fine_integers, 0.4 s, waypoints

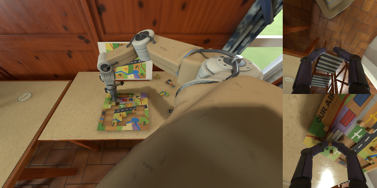R 474 -245 43, 11 3 -99, -95 30 -10, 7, tips 0 -12 145, 0 11 146. L 279 373 148, 0 0 -100, -87 49 0, 18, tips 0 17 146, 0 -17 146. Base. Head -51 52. Camera 67 -58 612, 39 -48 -79, -78 -63 0
47382,-24547,4314,-17942,24439,-638,662,0,-1175,14539,0,1147,14592,27930,37312,14758,15813,-27111,16,1799,0,1727,14577,0,-1732,14614,0,0,0,-8898,9070

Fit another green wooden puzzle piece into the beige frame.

47796,-24459,3710,-18499,25198,-124,0,0,-161,14104,0,-313,13938,27972,37375,14721,15815,-27111,17,1801,0,1711,14589,0,-1722,14619,-1,-1,1,-8873,9069
